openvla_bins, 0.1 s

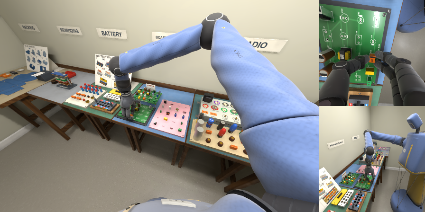R -202 61 759, -2 74 68, -29 64 -71, 11, tips 0 -17 177, 15 17 178, -15 16 179. Base. Head -7 43. Camera 1424, 0 -73 -69

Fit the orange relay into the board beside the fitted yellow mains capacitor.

128 128 128 128 128 128 0 128 127 129 128 128 128 128 128 128 128 128 128 128 128
